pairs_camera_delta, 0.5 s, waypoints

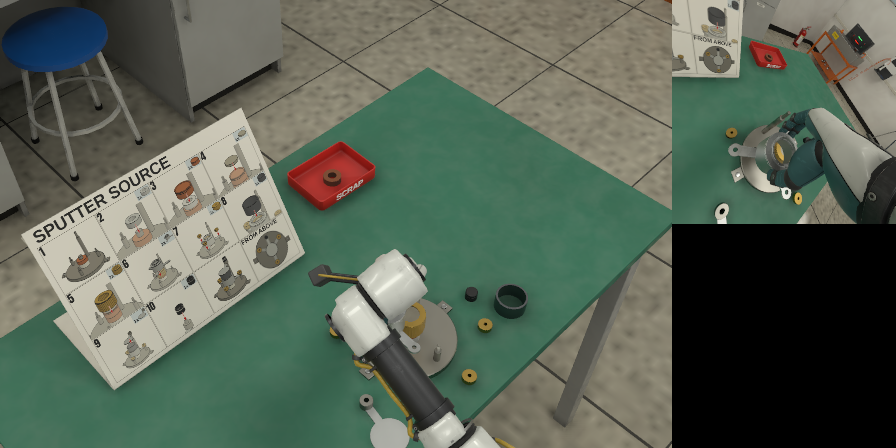R 77 130 1274, 0 67 74, 15 -73 67, 57, tips 15 10 124, 24 82 125, 6 82 125, -10 42 56, -22 42 51. Base. Camera 1166, -1 -67 -74

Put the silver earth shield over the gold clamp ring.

position x=+44 y=-16 z=+30 rotation rx=+0.3 ry=-0.8 rz=-1.2 grip=-13 thumb thumb_x=+1 thumb_y=+17 thumb_z=-2 index index_x=-1 index_y=-8 index_z=-1 middle middle_x=+1 middle_y=-10 middle_z=-2 ring ring_x=+0 ring_y=+0 ring_z=+0 little little_x=+0 little_y=+0 little_z=+0 | base forward=+0 left=+0 turn_left=+0.0
